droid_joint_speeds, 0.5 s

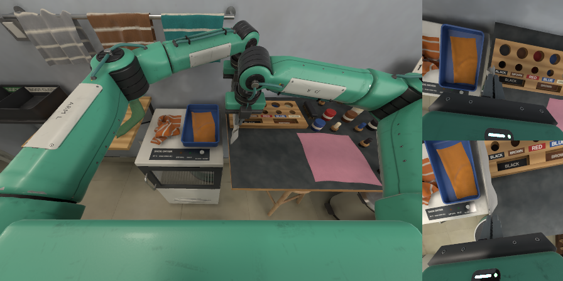R joints 92 35 -81 121 -95 98 -94, 497 -98 1027, 21 -1 -98, -1 -100 0, 3. L joints 97 -2 -89 62 84 -88 62, 701 -102 1029, 22 1 -98, -1 -100 -1, 2. Torso joints 600. Base. Head 0 52. Camera 131 -1 1384, 61 0 -79, 0 -100 0

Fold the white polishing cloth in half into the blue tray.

[0.00, -0.24, -0.08, -0.25, -0.24, -0.06, -0.03, 0.95, -0.03, 0.13, -0.02, -0.04, -0.14, 0.13, -0.15, 1.00, 0.000, 0.000, 0.000, 0.000, 0.00, 0.00]
